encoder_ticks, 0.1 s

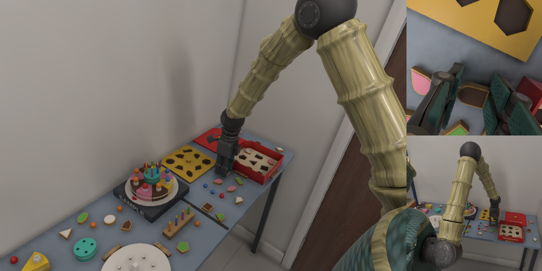R joints 141 0 -16 114 20 -30 142, 665 -355 27, 0 0 -100, 16 -99 0, 34. Torso joints 509. Base. Camera 225 387 714, 51 -67 -53, -75 -65 10
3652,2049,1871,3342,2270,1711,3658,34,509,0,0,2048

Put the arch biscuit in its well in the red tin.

3678,2042,1862,3342,2266,1682,3654,0,510,0,0,2048
